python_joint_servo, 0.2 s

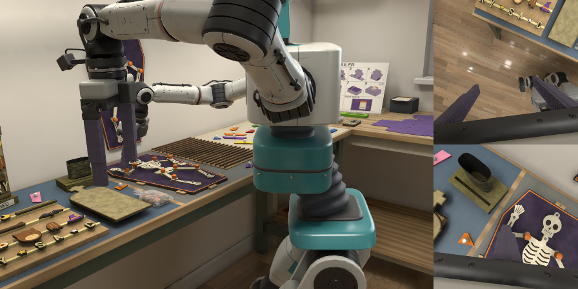R joints 67 35 -66 87 54 -87 53, 604 -211 49, 34 -4 -94, -12 -99 0, 0. L joints -13 117 27 114 119 -90 34, 360 362 237, 0 0 -100, 0 -100 0, 128. Torso joints 324. Base. Camera 31 1057 478, 19 -95 -27, -98 -18 -4
right.servo_j([1.166, 0.603, -1.145, 1.512, 0.943, -1.516, 0.918])
right.gripper.move(0.000)
left.servo_j([-0.229, 2.036, 0.473, 1.996, 2.069, -1.567, 0.589])
left.gripper.move(0.128)
torso.move(0.324)
base.move(0.000, 0.000, 0.000)

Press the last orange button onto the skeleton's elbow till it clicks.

right.servo_j([1.161, 0.602, -1.147, 1.507, 0.941, -1.510, 0.916])
left.servo_j([-0.232, 2.039, 0.473, 1.994, 2.070, -1.566, 0.589])
